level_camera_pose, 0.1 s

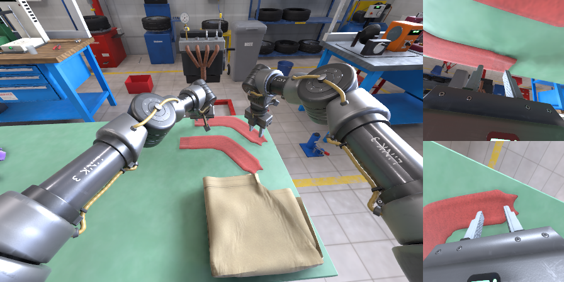R 211 509 572, 13 98 11, 64 0 -77, 45. L -48 507 673, -5 80 60, -100 0 -7, 45. Base. Head 0 45. Camera 1347, 0 71 71, 100 0 0
R553627393513598511564500423045 L488627418495580560400500493045 B500500500 E500500

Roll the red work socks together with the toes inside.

R553630393513598511564500423045 L488630419495580560400500493045
